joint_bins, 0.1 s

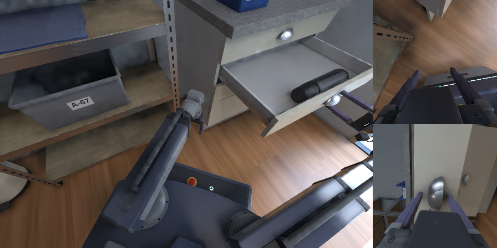R joints 47 98 96 90 -92 0, 622 -438 579, 71 71 0, 0 0 -100, 64. L joints -7 2 6 0 -90 0, 454 120 342, -1 0 -100, -12 -99 0, 80. Torso joints 90. Camera 28 21 1029, 54 17 -83, 30 -95 0

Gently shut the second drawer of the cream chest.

128 128 128 128 128 128 77 128 128 128 128 128 128 255 128
